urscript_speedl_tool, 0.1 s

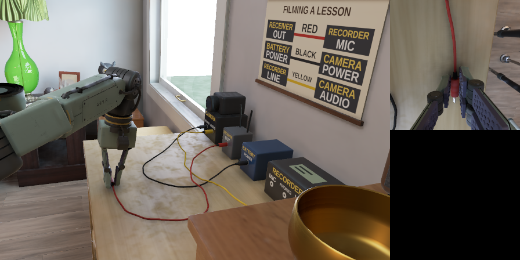R -188 414 738, -12 99 -4, -92 -12 -38, 12. Base. Camera 1241, 2 35 94, 100 -5 0

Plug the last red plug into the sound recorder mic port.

speedl(in_tool([0.034, -0.061, -0.099, 0.05, -0.07, 0.36]), a=5)
rq_move(255)
set_base([0.000, 0.000, 0.00])
